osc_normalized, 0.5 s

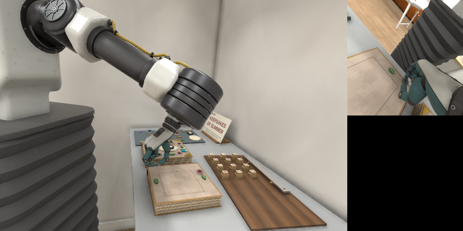R 184 -340 70, 0 -1 -100, -75 67 -1, 10, tips 18 29 107, 18 63 108, 6 45 62, -10 43 56, -22 42 51. Base. Camera -375 -548 398, 94 26 -23, 28 -96 5

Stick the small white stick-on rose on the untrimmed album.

[-0.072, -0.013, -0.060, 0.013, -0.006, 0.069, 1.00, 0.000, 0.000, 0.000, 0.000, 0.000, 0.000, 0.000, 0.000, 0.000, 0.000, 0.000, 0.000, 0.000, 0.000, 0.000, 0.000, 0.000, 0.000]
